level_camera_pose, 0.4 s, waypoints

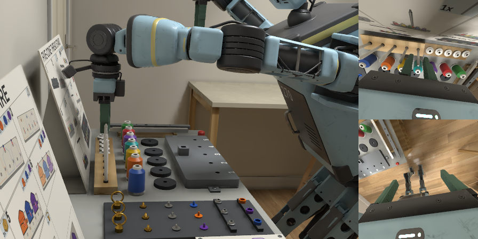R 69 47 1444, 0 100 0, -7 0 100, 110. L -160 288 997, 1 100 0, -9 0 100, 26. Base. Camera 383, 2 25 97, 100 -7 0
R517512611500600500493500600110 L460572499501600500491500600026 B500500500

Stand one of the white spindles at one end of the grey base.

L460576499501600500491500600026
